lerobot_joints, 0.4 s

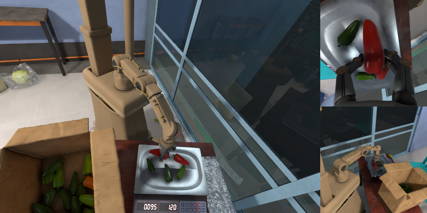R joints 13 75 41 -21 76 -150, 480 -98 147, 0 0 -100, -42 91 0, 33, tips 0 -24 122, 10 24 123, -10 23 123. Torso joints 316. Camera 606 -394 825, -38 56 -73, 73 67 14
{"j1.pos": 13.2, "j2.pos": 74.6, "j3.pos": 40.8, "j4.pos": -21.5, "j5.pos": 76.5, "j6.pos": -149.7, "grip.pos": 31, "thumb_x.pos": 0.0, "thumb_y.pos": -24.2, "thumb_z.pos": 121.8, "index_x.pos": 9.7, "index_y.pos": 23.7, "index_z.pos": 122.9, "middle_x.pos": -9.7, "middle_y.pos": 22.6, "middle_z.pos": 123.0, "t1.pos": 315.7}

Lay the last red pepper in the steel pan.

{"j1.pos": 13.2, "j2.pos": 80.0, "j3.pos": 37.2, "j4.pos": -20.6, "j5.pos": 74.1, "j6.pos": -148.8, "grip.pos": 17, "thumb_x.pos": 0.0, "thumb_y.pos": -22.2, "thumb_z.pos": 121.8, "index_x.pos": 9.7, "index_y.pos": 21.7, "index_z.pos": 122.9, "middle_x.pos": -9.7, "middle_y.pos": 20.6, "middle_z.pos": 123.0, "t1.pos": 315.8}
